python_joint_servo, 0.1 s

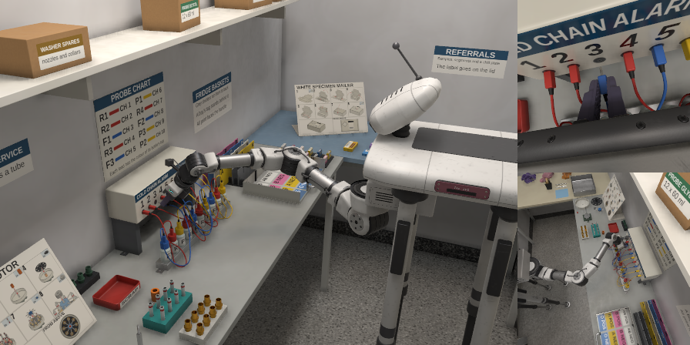R joints 31 104 -87 78 -107 70 52, 963 88 1030, 62 0 -78, 0 -100 0, 11. Torso joints 598. Base. Camera 18 1495 1934, 34 -84 -43, -93 -38 0
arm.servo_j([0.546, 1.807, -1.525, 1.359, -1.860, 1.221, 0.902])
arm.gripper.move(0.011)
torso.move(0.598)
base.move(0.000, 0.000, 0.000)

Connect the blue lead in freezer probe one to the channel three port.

arm.servo_j([0.532, 1.802, -1.529, 1.331, -1.861, 1.214, 0.888])
arm.gripper.move(0.000)
